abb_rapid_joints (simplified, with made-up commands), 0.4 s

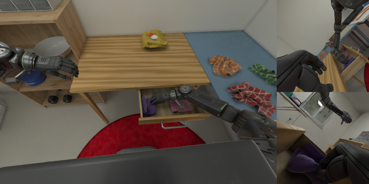R joints 26 49 -57 84 135 -54 -104, 412 -128 724, 1 56 -83, 2 83 56, 2, tips 12 30 105, 16 45 106, 3 44 106, -11 38 102, -23 40 92. L joints 72 75 -74 100 -34 66 96, 451 245 982, 8 -43 -90, 5 90 -43, 31, tips 13 -18 104, 18 -61 105, 3 -61 105, -11 -61 102, -23 -63 91. Torso joints 670. Base. Head -6 57. Camera 122 -6 1331, 54 -5 -84, -10 -100 0
T_ROB_R: MoveAbsJ [26.5,48.6,-57.2,84.5,135.5,-53.7,-104.4], v10, fine, tool0;
T_ROB_R: g_MoveTo 1.7;
T_ROB_R: Set_thumb [12.1,30.3,104.8];
T_ROB_R: Set_index [15.7,45.3,106.2];
T_ROB_R: Set_middle [3.3,43.9,105.6];
T_ROB_R: Set_ring [-10.8,38.3,101.9];
T_ROB_R: Set_little [-23.0,40.4,91.9];
T_ROB_L: MoveAbsJ [71.6,75.0,-73.9,99.6,-34.4,66.2,95.6], v10, fine, tool0;
T_ROB_L: g_MoveTo 30.6;
T_ROB_L: Set_thumb [12.7,-17.8,104.4];
T_ROB_L: Set_index [17.6,-61.0,105.0];
T_ROB_L: Set_middle [3.2,-61.0,105.5];
T_ROB_L: Set_ring [-10.5,-61.2,102.2];
T_ROB_L: Set_little [-23.4,-62.7,91.5];
Set_torso [670.3];
Set_base [0.0,0.0,0.0];
Set_head [-5.7,57.3];

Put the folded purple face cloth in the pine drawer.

T_ROB_R: MoveAbsJ [25.8,48.2,-56.6,82.2,135.9,-55.4,-106.3], v30, fine, tool0;
T_ROB_R: g_MoveTo 0.0;
T_ROB_R: Set_thumb [13.8,48.0,98.2];
T_ROB_R: Set_index [16.2,32.6,101.2];
T_ROB_R: Set_middle [3.4,38.8,103.6];
T_ROB_R: Set_little [-23.0,40.3,91.8];
T_ROB_L: g_MoveTo 30.4;
T_ROB_L: Set_thumb [12.6,-18.0,104.4];
T_ROB_L: Set_index [17.7,-60.9,105.0];
T_ROB_L: Set_middle [3.2,-60.9,105.5];
T_ROB_L: Set_ring [-10.5,-60.7,102.2];
Set_base [-0.2,0.0,0.0];
Set_head [-5.7,57.2];
